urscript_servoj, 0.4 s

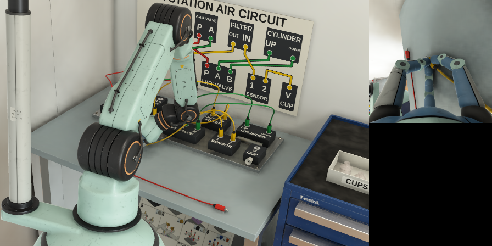R joints 6 40 112 58 64 19, 366 146 14, -23 78 -58, 17 -55 -82, 5, tips 0 -8 143, 11 2 144, -12 2 144. Torso joints 261. Base. Camera -994 -445 934, 84 24 -49, 30 -95 6
servoj([0.1079, 0.6997, 1.9550, 1.0043, 1.1252, 0.3345])
rq_move(246)
set_thumb([0.000, -0.008, 0.143])
set_index([0.011, 0.002, 0.144])
set_middle([-0.012, 0.002, 0.144])
set_torso([0.261])
set_base([0.000, 0.000, 0.0000])

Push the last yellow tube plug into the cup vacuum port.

servoj([0.1078, 0.7004, 1.9558, 1.0056, 1.1242, 0.3343])
rq_move(239)
set_thumb([0.000, 0.005, 0.134])
set_index([-0.014, -0.007, 0.125])
set_middle([0.014, -0.007, 0.125])
